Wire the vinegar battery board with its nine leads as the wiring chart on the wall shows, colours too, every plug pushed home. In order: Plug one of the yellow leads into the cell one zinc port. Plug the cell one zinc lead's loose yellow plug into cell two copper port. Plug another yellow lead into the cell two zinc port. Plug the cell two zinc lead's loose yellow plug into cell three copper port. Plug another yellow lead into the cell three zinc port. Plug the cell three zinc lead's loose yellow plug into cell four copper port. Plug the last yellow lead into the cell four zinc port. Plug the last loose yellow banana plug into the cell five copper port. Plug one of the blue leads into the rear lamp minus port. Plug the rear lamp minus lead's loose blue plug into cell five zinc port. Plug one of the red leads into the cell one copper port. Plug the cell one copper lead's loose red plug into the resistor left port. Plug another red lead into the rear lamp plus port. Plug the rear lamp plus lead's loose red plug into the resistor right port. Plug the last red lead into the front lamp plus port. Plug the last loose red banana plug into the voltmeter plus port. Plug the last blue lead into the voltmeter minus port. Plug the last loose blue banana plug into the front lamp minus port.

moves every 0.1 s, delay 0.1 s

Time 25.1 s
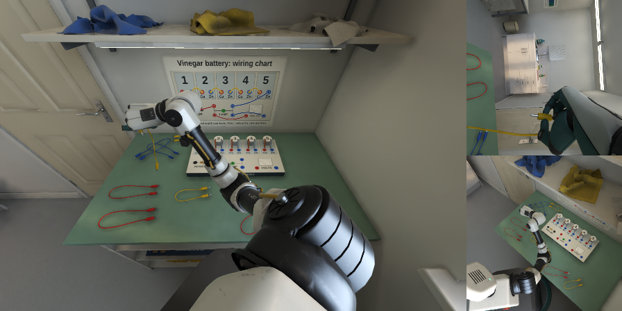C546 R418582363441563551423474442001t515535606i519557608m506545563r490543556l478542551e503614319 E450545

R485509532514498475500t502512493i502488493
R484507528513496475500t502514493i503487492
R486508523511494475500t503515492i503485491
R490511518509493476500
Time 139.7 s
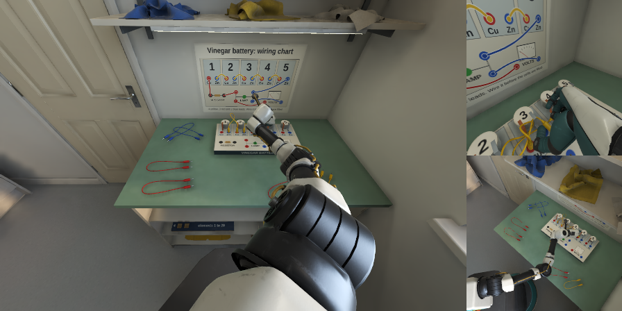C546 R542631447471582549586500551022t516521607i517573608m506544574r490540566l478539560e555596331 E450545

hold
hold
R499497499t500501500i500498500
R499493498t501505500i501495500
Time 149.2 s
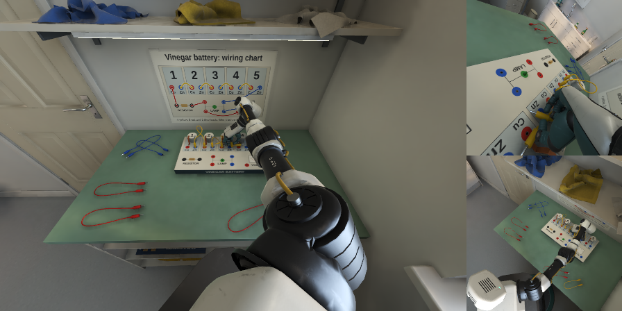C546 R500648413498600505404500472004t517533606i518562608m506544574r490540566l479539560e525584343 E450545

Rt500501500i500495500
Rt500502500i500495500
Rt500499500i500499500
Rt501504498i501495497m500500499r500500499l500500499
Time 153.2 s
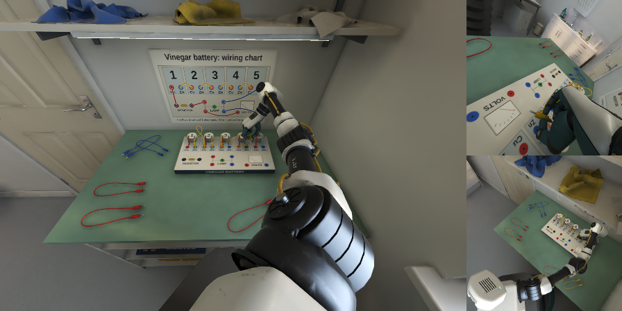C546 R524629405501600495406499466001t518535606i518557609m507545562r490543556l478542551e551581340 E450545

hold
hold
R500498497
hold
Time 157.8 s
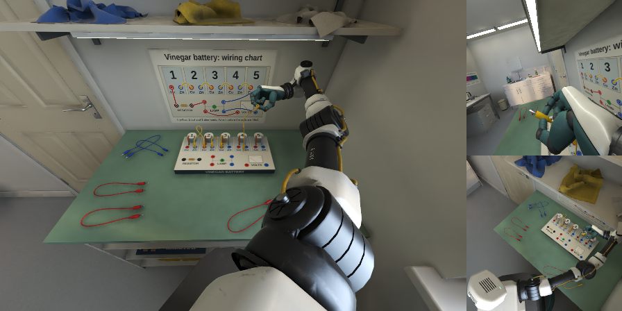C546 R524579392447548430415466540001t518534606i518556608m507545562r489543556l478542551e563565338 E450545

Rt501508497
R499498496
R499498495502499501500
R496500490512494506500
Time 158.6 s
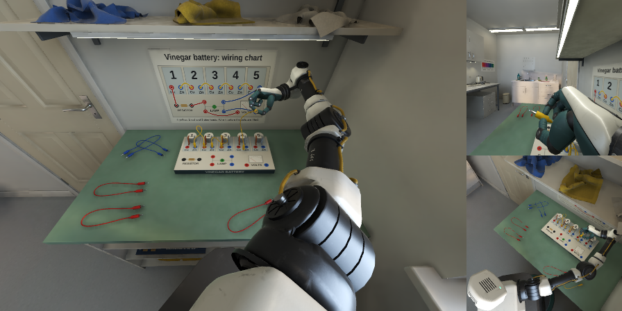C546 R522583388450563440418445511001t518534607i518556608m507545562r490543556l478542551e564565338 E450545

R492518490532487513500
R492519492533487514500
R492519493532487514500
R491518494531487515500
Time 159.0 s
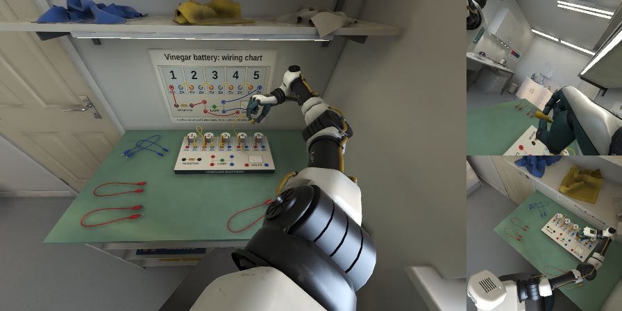C546 R518592386446575463432435467001t518534607i518556608m507545562r490543556l478542551e566567337 E450545

R491518495531487517500
R491519495531488518500
R491519495530488519500
R490520495529488519500
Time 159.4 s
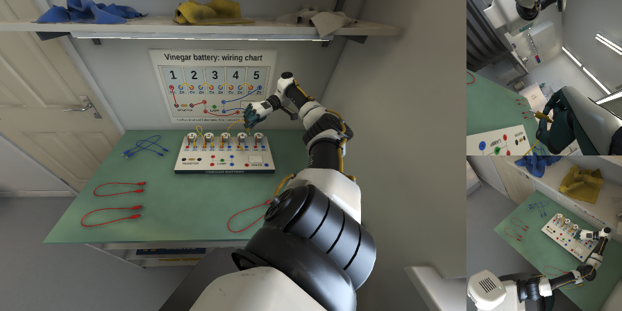C546 R514600386432572485457444429001t518534607i518556608m507545562r490543556l478542551e566569336 E450545

R488522495528489520500
R485524496524493520500
R481526497519497518500
R480526502515501513500
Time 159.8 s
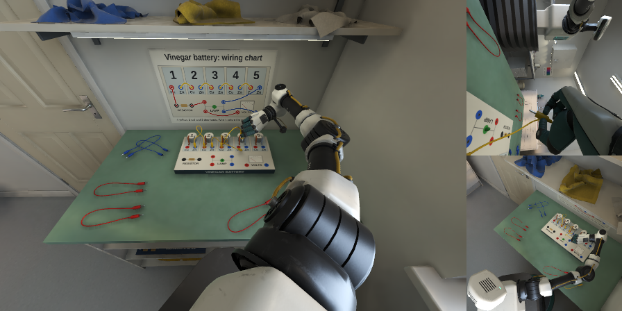C546 R508610386415552499481466408001t518534607i518556608m507545562r490543556l478542551e566573335 E450545

R481526507513505508500
R483525512510509501500t500508496
R484527515507512495500
R485529519503516490500t500510495i502490494
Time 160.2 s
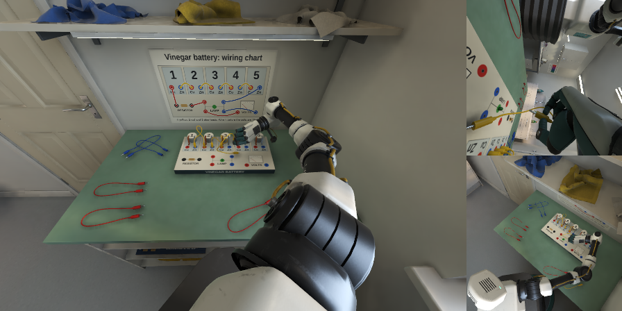C546 R500621390411544514475480405001t518534607i518556608m507545562r490543556l478542551e564581334 E450545

R487531521500519486500t501512494i503489493
R491526522500519486500t501513493i503487492
R495520521500517488500t502515492i501486490
R499513521501516489500t503516490i498485489
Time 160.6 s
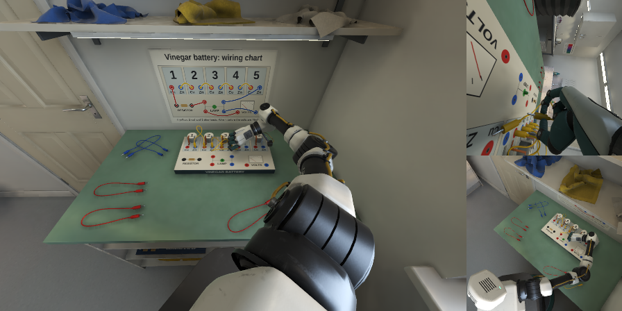C546 R496634401427558535449488415001t517535607i521556609m507545562r490543556l478542551e563585333 E450545

R500508520502515490500t503516491
R501506516502512491500
R501505510502508494500
R500504505502505496500t503514492i503486491
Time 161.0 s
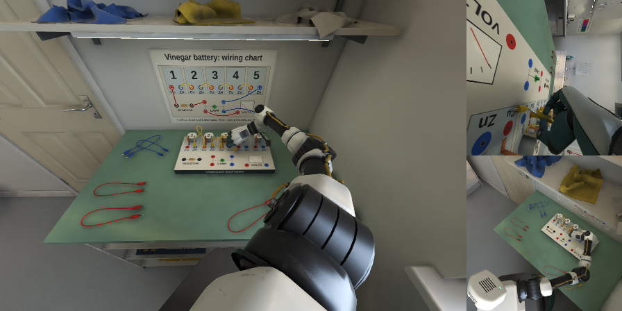C546 R497639409443566549433497425001t517535607i518556608m507545562r490543556l478542551e562587332 E450545

R500504501501503498500t502510495i502490494
Rt502507496i502492495
R500500498
hold
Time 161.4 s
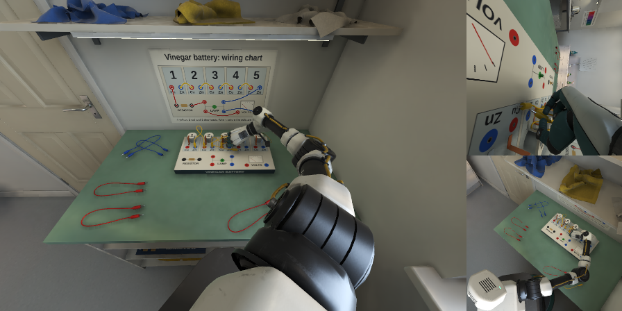C546 R497641411446567552431500428001t518534607i519556608m507545562r490543556l478542551e563588332 E450545

hold
hold
hold
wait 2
R499497502
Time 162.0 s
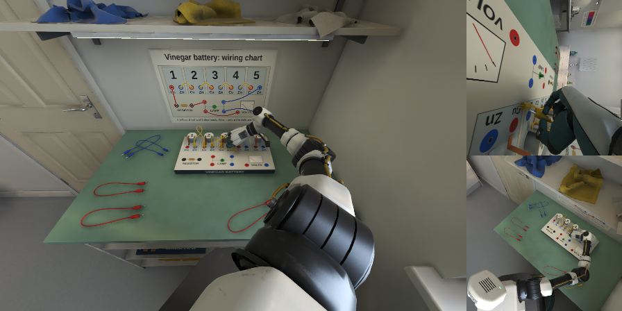C546 R497641410446567551431500428001t518534606i520556608m507545562r490543556l478542551e562588332 E450545

R499497505
R498498506
R498498505
R496499503
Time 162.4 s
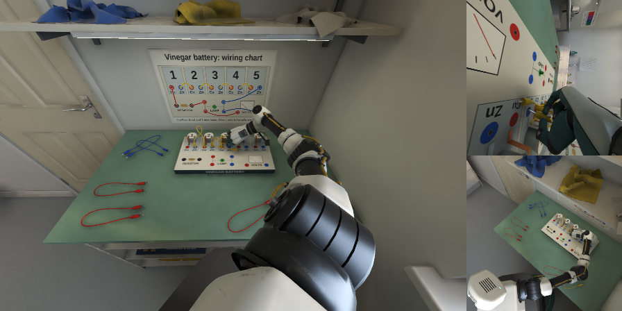C546 R496641413446567551431500428001t518534606i520556608m507545562r490543556l478542551e559589333 E450545

R496499501
R495501500
R495501500
R495501499
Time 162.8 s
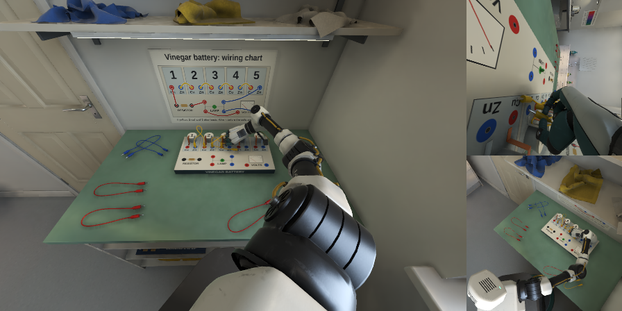C546 R495642414446567551431500428001t518534606i520556608m507545562r489543556l478542551e556591333 E450545

R495500499
R495500499
R496500500
R496500500
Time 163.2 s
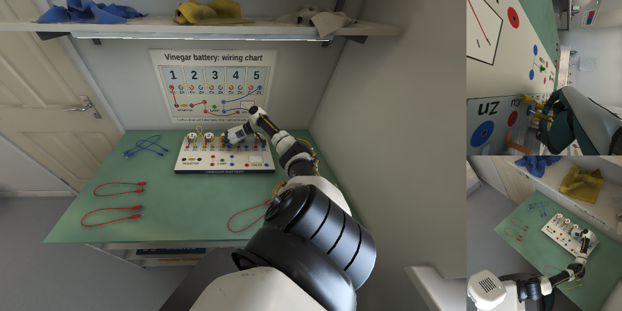C546 R493643415446567551431500428001t518534606i520556608m507545562r490543556l478542551e554592334 E450545

R496500499
R498501498
R500501498
R501500496
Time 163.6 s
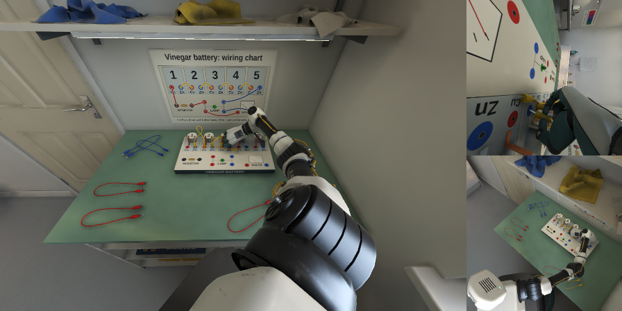C546 R492644415446567551431500428001t518534606i520556608m507545562r490543556l478542551e552593334 E450545

R503498495
R504497494t502509496
R503497493t502511495i501491494
R503498493t502510496i501491495
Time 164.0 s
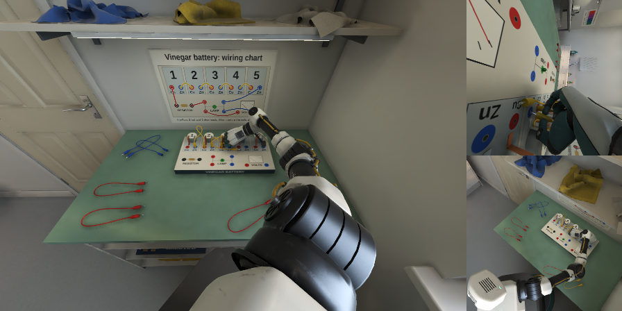C546 R493644414446567551431500428002t518534606i520556608m507545562r490543556l478542551e554593333 E450545

R504498494t502508497i500493496
R504499494t502509496i500492495
R504499494t502511495i501490494
Rt502509496i502492496
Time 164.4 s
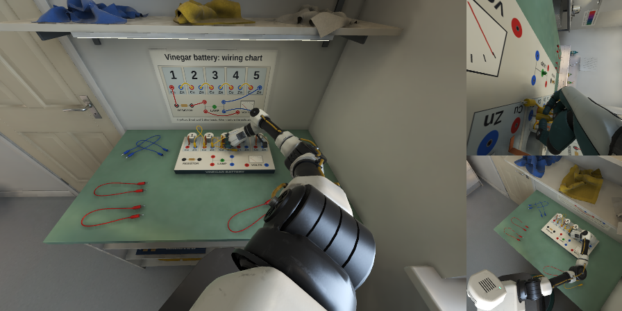C546 R495644412446567552431500428002t518534607i518557608m507545562r490543556l478542551e558591332 E450545

Rt500508496
hold
hold
hold
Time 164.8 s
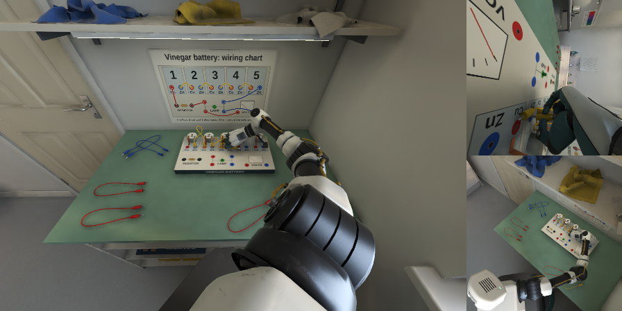C546 R495644411446567552431500428002t518534607i520557609m507545562r489543556l478542551e559591332 E450545

hold
R501499499t501512494i501489493
R501500500i501488493
R501501499t501513493
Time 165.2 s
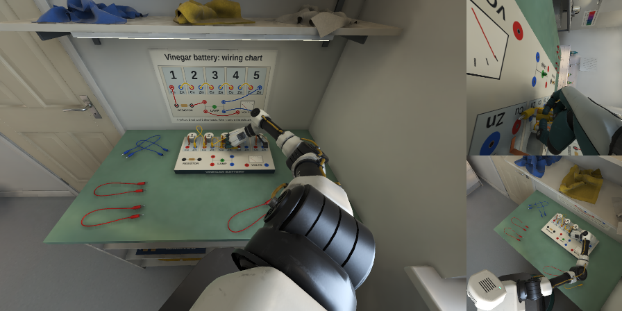C546 R495644412446567552431500428002t518534607i518557609m507545562r489543556l478542551e559591332 E450545

R500502499t502514493i503487492
R501503499t502516491i503484490
R500503499t503518489i504482487
R500504498500501499500t503521488i504480486
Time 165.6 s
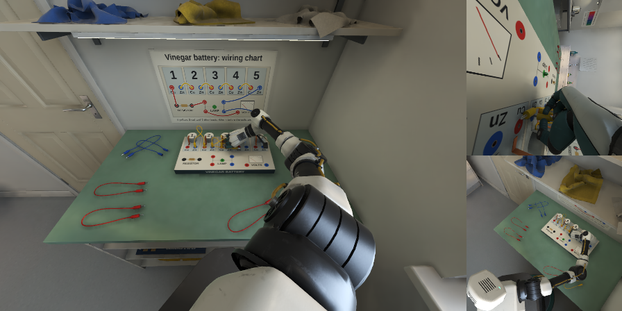C546 R495645412446567552431500428001t517535607i518557609m507545562r490543556l478542551e558591332 E450545

R501505498t504523486i505479484
R501505499t504525484i505477482
R500505499t504524483
R500506498
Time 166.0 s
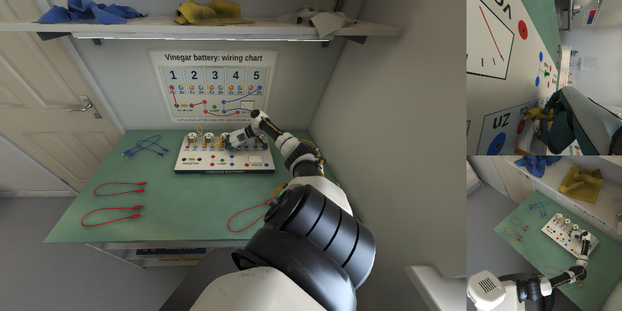C546 R495646412447567552430500428001t516535607i518557609m507545562r489543556l478542551e558592332 E450545

R501507498
R500509498
R500509498
R500510498
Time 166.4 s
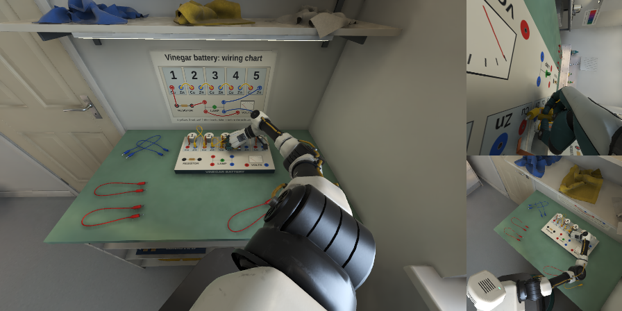C546 R495646413447567552430500428000t515536606i519557610m507545562r489543556l478542551e557593333 E450545

R500510498t506524484i505476480
hold
hold
hold
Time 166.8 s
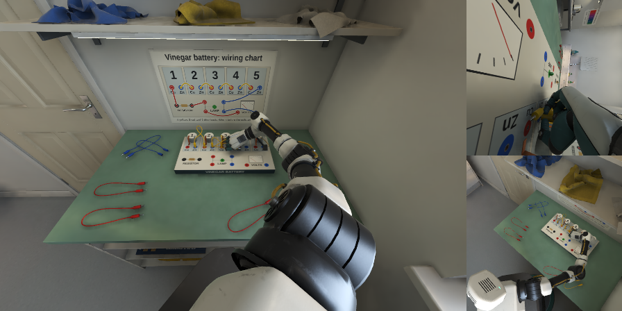C546 R495648412447567552430500428000t514536606i519557610m507545562r489543556l478542551e556593332 E450545

hold
hold
R500503497
hold
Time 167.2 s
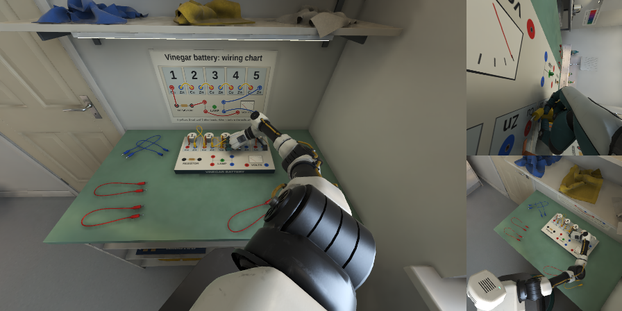C546 R495649412447567552430500428000t514536606i519557610m507545562r489543556l478542551e556593332 E450545

R500500497t505520488i504480485m500500502r500499502l500499501
R500498497t504507497i501493493m500499506r501497503l501499504
R500497497t503496501i499505498m500497508r500498508l500499505
R500496497t503493502i499508498m500499508r500499505l501498507
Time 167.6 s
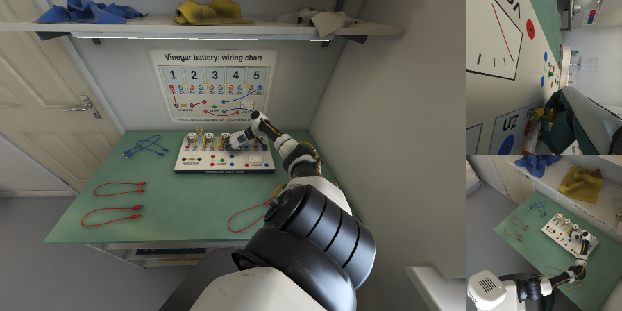C546 R496648412447567552430500428000t515535606i518558609m507544566r490541558l478541553e556593332 E450545

R499490498t503492502i499508499r500500504
R498483499t501496499i500504500m500502504r500500502
R499480500m500501503r500500502
R499482500t499501499m500500501r500500502
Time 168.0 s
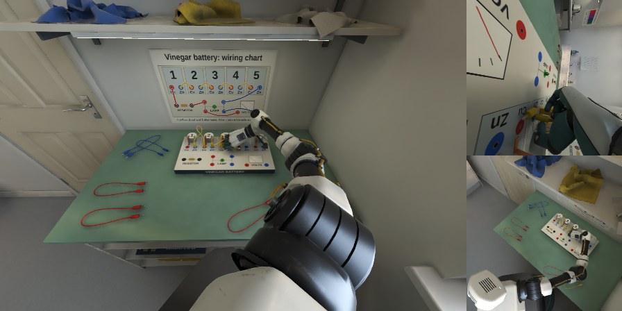C546 R495644412447567552430500428011t518528607i518565607m507544574r490541564l479539559e558592332 E450545

R499488499r500500502
hold
hold
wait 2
R500498500500499500500
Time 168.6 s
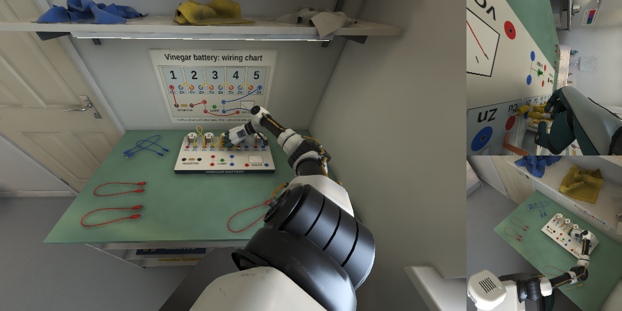C546 R495641412447567552430500428010t517529607i518565607m507543574r490540566l479539559e560589332 E450545

R501498502
hold
hold
R500498498
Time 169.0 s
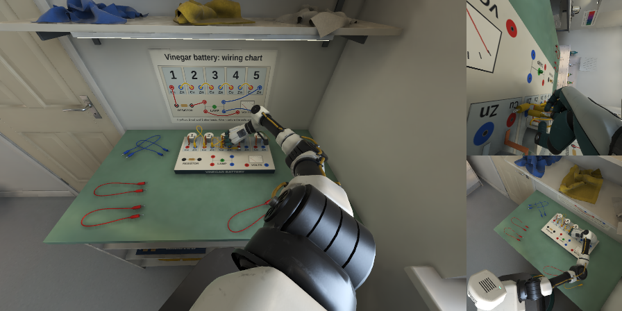C546 R495641413446567551431500428010t517529607i518565607m507543574r490540566l479539559e558590333 E450545

hold
Rt500505500i500496501
hold
Ri500495500
Ri500495500
Rt500501500i500495500
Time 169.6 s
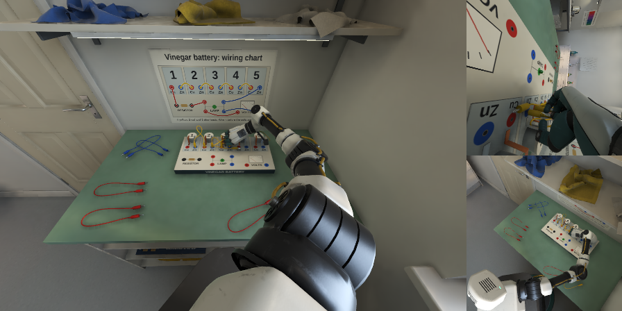C546 R495641413447567551431500428004t517533607i518561608m507543574r490540566l479539559e558590333 E450545

Rt500502500i500495500
Rt500503500i501494500
Rt500503500i500499500
Rt500503499i500501499
